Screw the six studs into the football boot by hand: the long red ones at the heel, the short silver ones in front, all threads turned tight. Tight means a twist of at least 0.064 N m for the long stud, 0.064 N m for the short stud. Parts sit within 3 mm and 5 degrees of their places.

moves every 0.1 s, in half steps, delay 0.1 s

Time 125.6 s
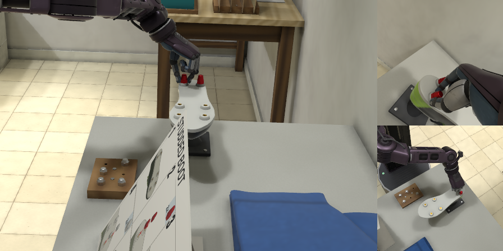C525 R501635594500600500600500501004t514527605i514550605m505537560r492533554l482533548e448574535

Rt500496500i499505500
Rt497497499i502503499
Rt492500500i507500500
Rt489504500i511497500
Rt489506500i510495500
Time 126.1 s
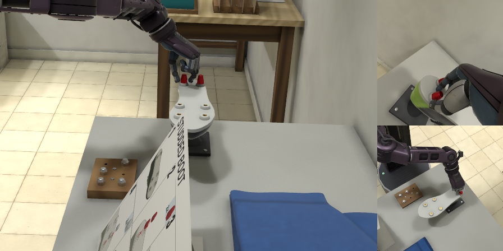C525 R501635594500600500600500501010t511523605i515554605m505537560r492533554l482533548e448574535

Rt496508499i504493499
Rt505511499i497489498
Rt511514498i494486496
Rt513509499i494490497
Rt512509498
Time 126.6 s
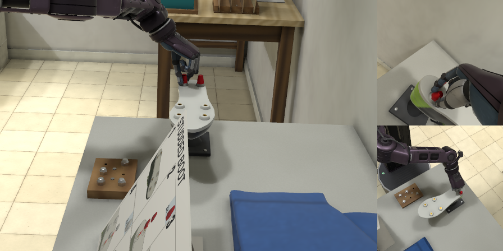C525 R501635594500600500600500501000t503531605i522546605m505537560r492533554l482533548e448574535

Rt512509498
Rt511511496i497490495
Rt511513496i497489495
Rt510514495
Rt509515495
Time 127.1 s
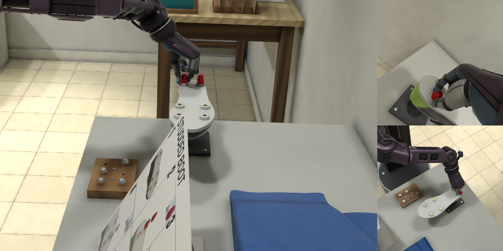C525 R501635594500600500600500501002t508528605i518548605m505537560r492533554l482533548e448573535

Rt508516494i498487494
hold
Rt504500499i498501500
Rt502498499i500503500
Rt502496499i500505500
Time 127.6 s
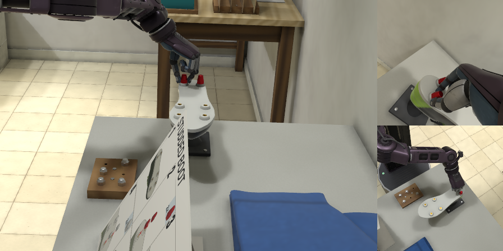C525 R501635594500600500600500501004t513527605i513550605m505537560r492533554l482533548e448574535

Rt499497500i501504500
Rt494499500i505502500
R498500501t489502500i509498500
Rt488505500i510495500
Rt493507500i507494500
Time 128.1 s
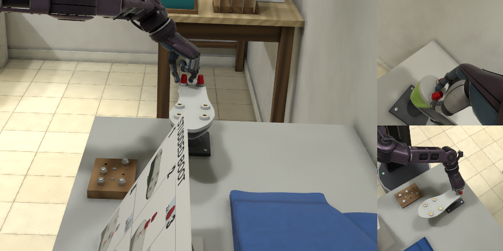C525 R501635594500600500600500501009t509524605i518554605m505537560r492533554l482533548e448574535

Rt501510500i500491499
Rt509513498i495487496
Rt511514497i493486495
Rt512509498i495491496
Rt512509498
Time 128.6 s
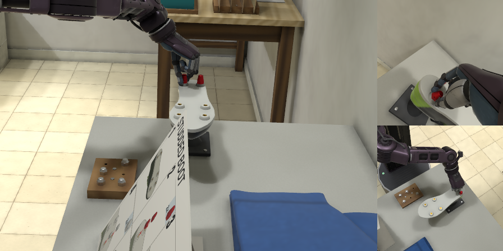C525 R501635594500600500600500501000t504532605i522546605m505537560r492533554l482533548e448574535

hold
Rt512512496i497490495
Ri496489495
Rt511514495i496488495
hold
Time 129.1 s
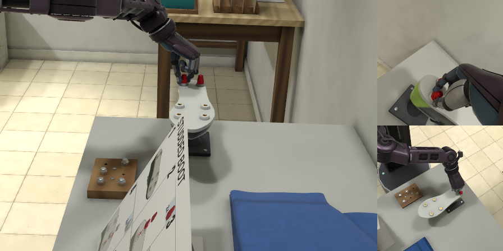C525 R501635594500600500600500501002t508529605i519549605m505537560r492533554l482533548e448574535

Rt508516494
hold
Rt502499500i498502500
Rt502496500i498505500
hold
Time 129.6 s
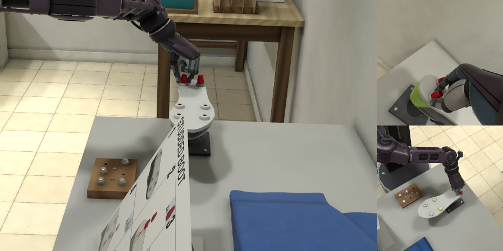C525 R501635594500600500600500501004t512527605i514550606m505537560r492533554l482533548e448574535

Rt497498499i503503499
Rt491501500i508500500
Rt488504500i511497500
Rt491506500i509495500
Rt498508499i502492499
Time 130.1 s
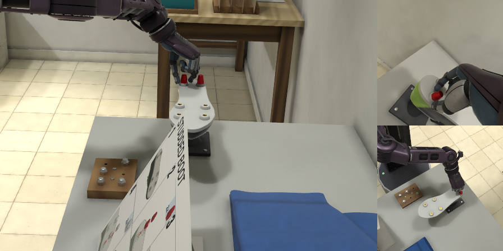C525 R501635594500600500600500501008t506525605i520554605m505537560r492533554l482533548e448574535

Rt506512498i496488497
Rt511514497i493486495
Rt513509499i495490497
hold
Rt512510498
